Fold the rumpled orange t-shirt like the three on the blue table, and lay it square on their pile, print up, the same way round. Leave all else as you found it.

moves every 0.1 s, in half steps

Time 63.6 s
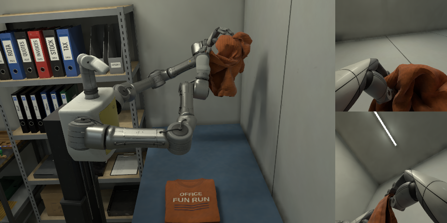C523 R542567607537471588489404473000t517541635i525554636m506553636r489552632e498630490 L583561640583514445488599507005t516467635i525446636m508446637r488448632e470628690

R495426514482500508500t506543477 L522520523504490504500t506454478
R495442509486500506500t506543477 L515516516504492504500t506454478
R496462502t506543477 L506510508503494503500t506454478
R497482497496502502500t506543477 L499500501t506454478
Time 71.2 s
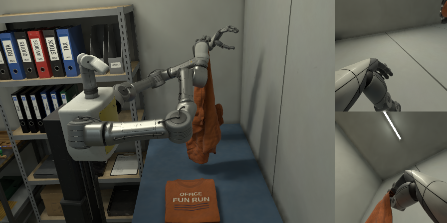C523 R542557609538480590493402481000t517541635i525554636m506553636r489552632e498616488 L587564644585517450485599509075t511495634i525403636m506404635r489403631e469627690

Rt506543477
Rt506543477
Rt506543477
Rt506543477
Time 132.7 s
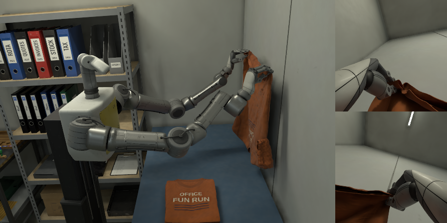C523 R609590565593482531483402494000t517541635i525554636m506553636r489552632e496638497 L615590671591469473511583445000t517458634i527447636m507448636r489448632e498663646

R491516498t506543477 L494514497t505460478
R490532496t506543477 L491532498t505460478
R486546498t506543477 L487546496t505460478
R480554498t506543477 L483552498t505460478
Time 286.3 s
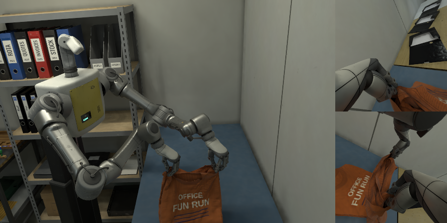C523 R487692524488599504593513465000t517541634i527555636m505552636r489552632e412656464 L542692522498600501429498570000t517461634i526448635m508447636r489449631e479660613

R498530544t505537481 L499530545499500499500t505460479
R498532544500502497500t505537481 L498532544t505460479
R498532544t505537481 L498534544t505460479
R499534543t505537481 L499534543t505460479
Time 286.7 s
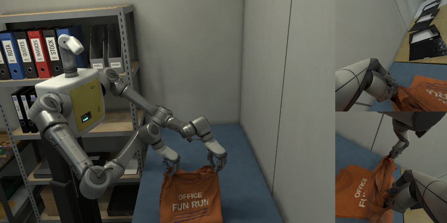C523 R488699533490599504593511465000t517541634i527555636m505552636r489552632e414661471 L542699531499600500429499570000t517461634i526448635m508447636r489449631e477665621

R499536543499500499500t505537481 L499536543t505460479
R499538543t505537481 L499536543501500499500t505460479
R498536541500502497500t505537481 L499536543t505460479
R496536540t505537481 L498536538t505460479
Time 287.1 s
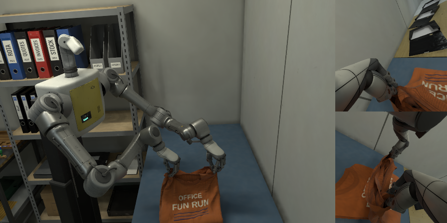C523 R488707541490599503593510464000t517541634i527555636m505552636r489552632e415666478 L543707539500600500429499570000t517461634i526448635m508447636r489449631e474669628

R498536538500500497500t505537481e506514529 L498536538499500499500t505460479
R498536538500500497500t505537481e507512531 L499536540t505460479
R498536538498502496500t505537481e504514531 L499538540t505460479
R498538538t505537481 L499536537t505460479
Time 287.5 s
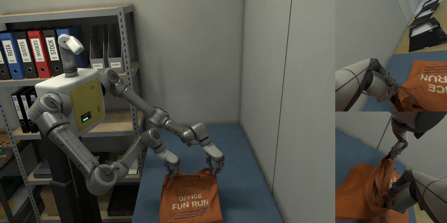C523 R488715549492600503593508463000t517541634i527555636m505552636r489552632e416669485 L543715547500600500429500570000t517461634i526448635m508447636r489449631e471672635

R498538536498502496500t505537481 L499536537499500499500t505460479
R498536536500500494500t505537481 L499536537t505460479
R496538537500500494500t505537481 L496538537499500499500t505460479
R498538536498500496500t505537481 L498538536t505460479
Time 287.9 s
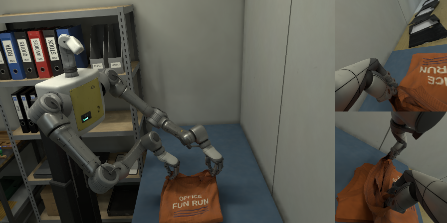C523 R488723557495600502593505463000t517541634i527555636m505552636r489552632e416673492 L543723555501600499429501570000t517461634i526448635m508447636r489449631e468675640

R498538536498502496500t505537481 L498538536499500499500t505460479
R497536533500502494500t505537481e503510532 L500536533t505460479
R497536533500500494500t505537481 L499536531500500497500t505460479
R499534531500500494500t505537481 L497534530500500497500t505460479
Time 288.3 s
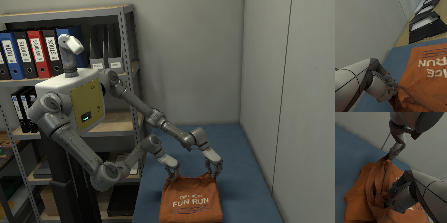C523 R489731564498600501593502462000t517541634i527555636m505552636r489552632e416676499 L544731562502600498429503570000t517461634i526448635m508447636r489449631e465677645

R497534527498502496500t505537481 L496534529t505460479
R497530527t505537481 L497532527499500499500t505460479
R496530526500500497500t505537481 L498530526t505460479
R497528524500500494500t505537481 L498530526499500499500t505460479
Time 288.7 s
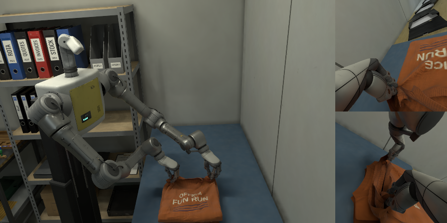C523 R489738570500600500592500462000t517541634i527555636m505552636r489552632e415678506 L544738568502600497429503570000t517461634i526448635m508447636r489449631e462679648

R498528523498502496500t505537481 L498526523t505460479
R498526523500502497500t505537481 L498526523500500497500t505460479
R498524520500502497500t505537481 L497524521t505460479
R497518516t505537481e502502518 L497518516499500499500t505460479
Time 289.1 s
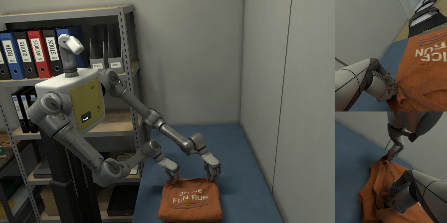C523 R489743574502600499592498461000t517541634i527555636m505552636r489552632e415680512 L544743572503600497429505570000t517461634i526448635m508447636r489449631e460680650

R496512510t505537481e505498513 L498512509t505460479
R496504504500500497500t505537481 Lt505460479
R497500500t505537481 L497500500t505460479
Rt505537481 Lt505460479
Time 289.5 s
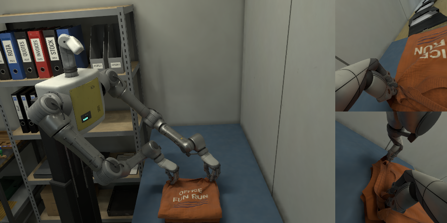C523 R489746576504600498592496460000t517541634i527555636m505552636r489552632e415680514 L544746574504600496429505570000t517461634i526448635m508447636r489449631e460680650

Rt505537481 Lt505460479
Rt505537481 Lt505460479
Rt505537480 Lt505460479
Rt505537480 Lt505460479
Rt505537481 Lt505460479
Rt505537481 Lt505460479
Rt505537481 Lt505460479
Rt505537480 Lt505460479
Rt505537480 Lt505460479
Rt505537481 Lt505460479
Rt505537481 Lt505460479
Rt505537481 Lt505460479
Rt505537481 Lt505460479
Rt505537480 Lt505460479
Rt505537480 Lt505460479
R497500503t505537481 L499500501499500499500t505460479
R496502507497498500500t505537481 L499500507494500500500t505460479
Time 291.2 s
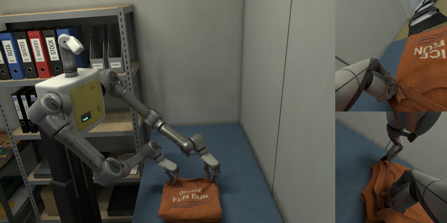C523 R489746576504600498592496460000t517541634i527555636m505552636r489552632e415680514 L544746574504600496429506570000t517461634i526448635m508447636r489449631e459680651

R498504514494496500500t505537481 L498504514489500501500t505460479
R497506521490496502500t505537480e518488527 L497506521480500501500t505460479
R497508527489496501500t505537480e524482533 L496508526477500501500t505460479
R497506527489494501500t505537481e526482534 L497508527475500501500t505460479
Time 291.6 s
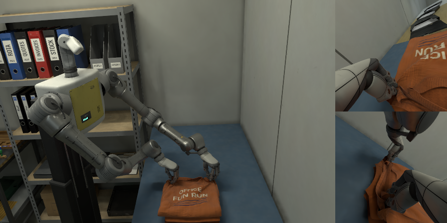C523 R489747580503600492593494463000t517541633i527555636m505552636r489552632e418678519 L544747577503599484429513569000t517461634i526448635m508447636r489449631e458680656

R497508524487494502500t505537481e522482536 L498508523475500501500t505460479
R497508521487496502500t505537480e520482540 L498510523475500501500t505460479
R498508523486496501500t505537480e516482544 L497508521475500501500t505460479
R497508521486496501500t505537480e515484546 L498508523476500503500t505460479
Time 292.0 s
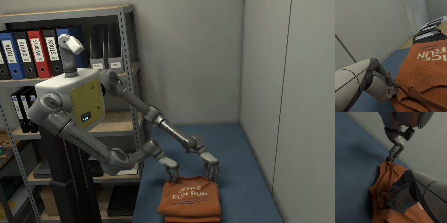C523 R489749584502598483594492467000t517541633i527555636m505552636r489552632e422675527 L544749581502594466429525566000t517461634i526448635m508447636r489449632e459677663

R497506519487496502500t505537480e512486543 L498508523479500502500t505460479
R498504514490498502500t505537480 L498506517483500501500t505460479e525474512
R499502510494498500500t505537480 L498502509489500501500t505460479e516486503
R497502503497498500500t505537480 Lt505460479e510494498
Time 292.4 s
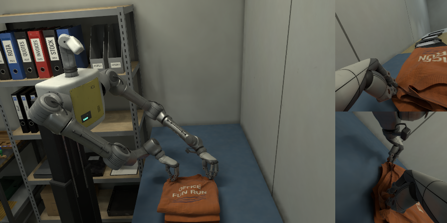C523 R489750587502597475595490469000t517541633i527555636m505552636r489552632e423673534 L544751584501589455428532562000t517461634i526448635m508447636r489448632e462672666

Rt505537480 L497498497500500500500t505460479
Rt505537480 Lt505460479
Rt505537480 L496498499t505460479
Rt505537480 Lt505460479
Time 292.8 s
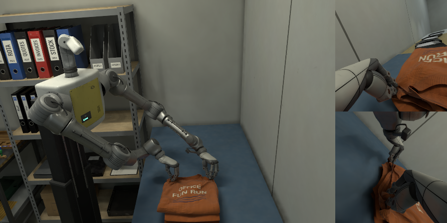C523 R489750587502597474595490470000t517541633i527555636m505552636r489552632e423673534 L544751584501589454428532562000t517461634i526448635m508447636r489448632e463672666

Rt505537480 Lt505460479
Rt505537480 Lt505460479
R497498500t505537480 Lt505460479
Rt505537481 Lt505460479i492522488
Rt503528487i494483492m501494495r500504500 Lt504469486i495514493m498507495r500496500
Rt500507497i497501498m502508498r500512501 Lt500491496i499496499m499493498r500488501
Rt498490501i498515500m501522502r500516500 Lt498508500i500483500m499482499r500484500
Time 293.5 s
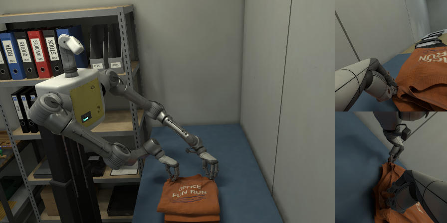C523 R489750587502597475595490470000t517543633i527558636m506555635r489556632e423673534 L544751584501589455428532562000t517459633i524444636m507444636r489444632e463672667

Rt497485501i498516499m500517500r500518500 Lt498513501i501482500m500483500r500482500
Rt497483501i499514498m500515499r500509499 Lt497516502i500483500m500486500r500491499
Rt499493501i499506500m500508498r500505500 Lt499507501i500492500m500495500r500495500
Rt500499500i500501500 Lt500501500i500499500m500499500
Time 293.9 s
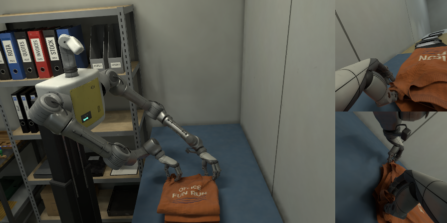C523 R489750587502597475595490470032t515527634i525574635m506575635r489572631e423673534 L544751584501589455428532562031t515472634i525425635m507426635r489428631e463672667

Rm500499500 Li500502500m500501500r500499500
Rt501506500i500501500m500500501r500499500 Lm500501500
Rt501510498i500498499m500499500
Rt501516496i499494498m500497499
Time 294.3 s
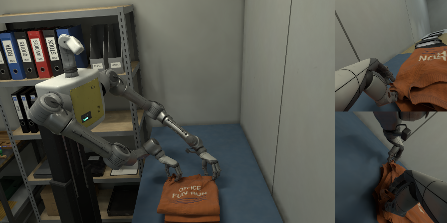C523 R489750587502597475595490470023t516535633i525572634m506576635r489572631e423673534 L544751584501589455428532562028t515471634i525427635m507427635r489427631e463672667

Rt501514496i499493499r500499500
Rt500507498i500496500
Rt499500500i500499500r500498500
Rt498496502i500501501m500500501r500498500
R497498497t498495502i500502501r500498500 L496494496
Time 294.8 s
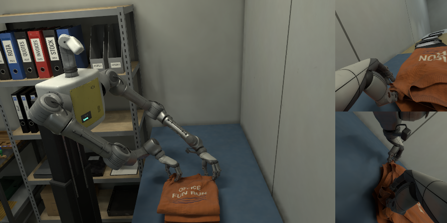C523 R489750587502597475595490470013t517542632i524569634m506573634r489570631e423673534 L544751584501589455428532562028t515471634i525427635m507427635r489427631e463672666

Rt499496502
Rr500498500
Rt499498501
hold
Rr500499500
Rt500499500
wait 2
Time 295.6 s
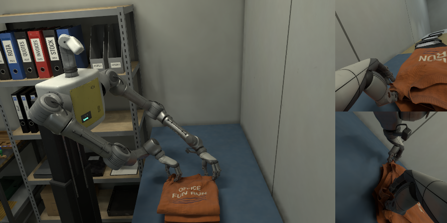C523 R489750587502597475595490470019t516536634i524570635m506573635r489567631e423673533 L544751584501589455428532562028t515471634i525427635m507427635r489427631e463672667

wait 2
R499498504503500500500 L497496503
R499496510506498500500t500499500 L496494507503500500500
R498492517510496501500 L498490514506500500500
R497488521513496501500 L498486517507500498500
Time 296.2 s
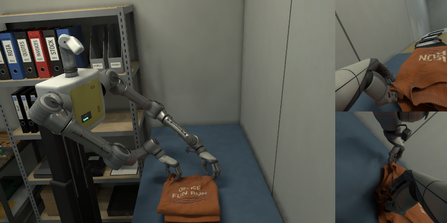C523 R489750589502598478595492471020t516535634i524570635m506573635r489567631e423673533 L544750586501590456428531562028t515471634i525427635m507427635r489427631e463671668

R497484521516496501500 L498482520510500501500
R495480520516494501500i500501500 L495478520513500501500t500502500i500498500m500498500r500498500
R495470520517490502500t499497500i501503500m500502500r500503500 L497466521517500502500t499506500i500495500m500495500r500494500
R493462520519488503500t498491500i501507500m500505500r500509500 L495460520521500503500t499507500i500493500m500493500r500493500
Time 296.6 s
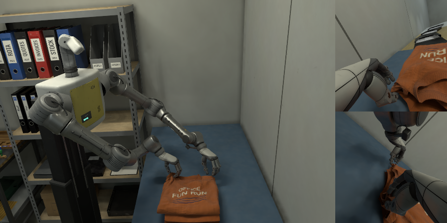C523 R489746594502599489597496475022t516535634i525571635m506573635r489568631e424673529 L544746591500593464428525565033t515474634i525425635m507425635r489424631e462669673

R491456513519490503500t498487500i500509500m500507500r500511500e515486462 L495452514523498505500i500495500
R489454506516492503500t499496500i500500501m500498500r500503500e523478459 L493452507523498505500t500501500i500500501m500499500r500499500
R488454495510494504500t500497500i500500501m500499500r500503500e524474462 L492452500522498506500t500502500i500498500m500498500r500498500
R485456487504496504500t499496500i500503500m500503500r500505500e525472463 L491450498519498506500t499505500i500495500m500495500r500495500
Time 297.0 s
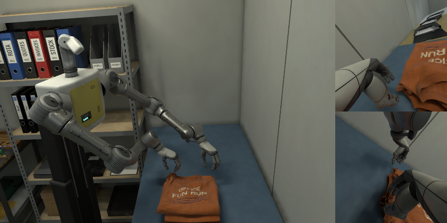C523 R487737596500600500598500480034t514526634i525576636m506576635r489576631e427669521 L543737594497598480427512567041t514478634i525420636m507420635r489420631e461668675

R482454475500498506500t499492500i500508499m500508500r500509500e519474461 L489450498517496508500t499509500i500491500m500491500r500491500
R479454467500498506500t498490500i500510499m500510500r500510500e515480454 L486450498517496508500t498510500i500491500m500491500r500491500
R477452457500498506500t498489500i500510500m500511500r500510500 L483448495519498506500m500494500
R476452446500498506500i500507500 L481446491519498506500r500497500
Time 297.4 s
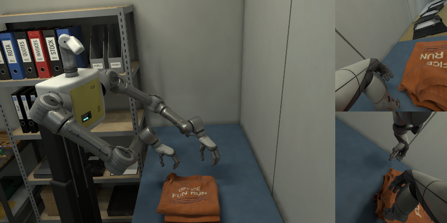C523 R483728590497600501598503482057t513515634i525587635m506587635r489588632e430665511 L541727594493599492425500566062t512489634i525410636m507410635r489410631e464664677

R473450435500498506500 L481444491519498509500t500501500
R471450425t500499500e495478420 L480444493519498509500
R469448415499496504500 L477440490519498509500
R469450410500496506500 L475442488517496508500
